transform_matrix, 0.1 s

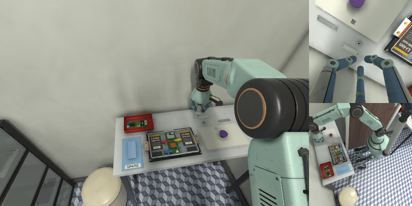R 586 29 864, 1 -11 -99, -23 97 -11, 23, tips 0 -19 146, 17 10 146, -17 9 146. Base. Camera 69 216 1390, 73 6 -68, 8 -100 0
matrix: -0.973 -0.231 0.014 0.586 -0.231 0.967 -0.111 0.029 0.012 -0.111 -0.994 0.864; gripper: 0.023; thumb: 0.000 -0.019 0.146; index: 0.017 0.010 0.146; middle: -0.017 0.009 0.146
base: 0.000 0.000 0.000

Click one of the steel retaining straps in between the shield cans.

matrix: -0.973 -0.228 0.032 0.607 -0.231 0.960 -0.158 -0.013 0.006 -0.161 -0.987 0.865; gripper: 0.022; thumb: 0.000 -0.020 0.146
